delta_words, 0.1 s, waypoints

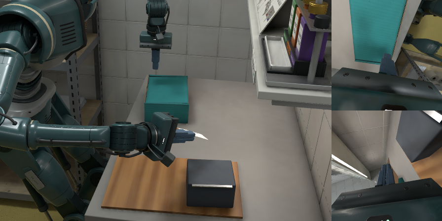R 74 587 953, 76 31 57, -23 95 -21, 0. L -22 608 1467, 0 100 0, -100 0 7, 0. Base. Camera 1555, 1 48 88, 100 -2 0

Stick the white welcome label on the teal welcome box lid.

R left 3 up 1 away 31 tipnear 1 ccw 6 open 1 L down 1 tipnear 1 open 1 B500500500
